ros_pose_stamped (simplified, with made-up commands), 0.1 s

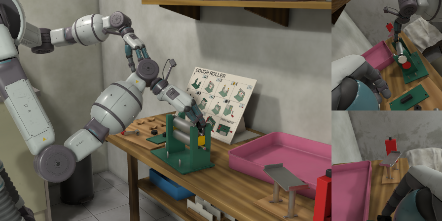R 682 -334 992, 61 4 -79, 2 -100 -4, 4, tips 22 39 153, 25 72 155, 9 56 79. L 632 204 1098, 5 -12 -99, -33 93 -13, 43, tips 21 -26 153, 30 -90 154, 6 -90 154. Camera 60 -1564 1433, 36 89 -28, 93 -38 -1
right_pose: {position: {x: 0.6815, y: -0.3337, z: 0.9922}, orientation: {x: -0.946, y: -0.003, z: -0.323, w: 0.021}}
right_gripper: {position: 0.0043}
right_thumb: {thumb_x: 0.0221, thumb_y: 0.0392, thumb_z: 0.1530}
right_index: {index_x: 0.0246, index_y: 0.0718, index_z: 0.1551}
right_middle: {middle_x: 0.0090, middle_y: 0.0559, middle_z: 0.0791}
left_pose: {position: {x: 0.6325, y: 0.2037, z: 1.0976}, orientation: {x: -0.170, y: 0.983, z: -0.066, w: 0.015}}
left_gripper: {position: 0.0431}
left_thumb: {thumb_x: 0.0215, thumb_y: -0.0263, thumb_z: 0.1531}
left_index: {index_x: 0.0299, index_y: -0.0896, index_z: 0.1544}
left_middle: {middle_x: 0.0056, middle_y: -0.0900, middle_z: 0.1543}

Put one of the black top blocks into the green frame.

right_pose: {position: {x: 0.6816, y: -0.3336, z: 0.9822}, orientation: {x: -0.946, y: -0.003, z: -0.323, w: 0.021}}
right_gripper: {position: 0.0000}
right_thumb: {thumb_x: 0.0235, thumb_y: 0.0500, thumb_z: 0.1500}
right_index: {index_x: 0.0260, index_y: 0.0616, index_z: 0.1516}
right_middle: {middle_x: 0.0090, middle_y: 0.0551, middle_z: 0.0796}
left_pose: {position: {x: 0.6324, y: 0.2040, z: 1.0980}, orientation: {x: -0.170, y: 0.983, z: -0.066, w: 0.015}}
left_gripper: {position: 0.0428}
left_thumb: {thumb_x: 0.0216, thumb_y: -0.0264, thumb_z: 0.1532}
left_index: {index_x: 0.0298, index_y: -0.0893, index_z: 0.1544}
left_middle: {middle_x: 0.0056, middle_y: -0.0894, middle_z: 0.1544}
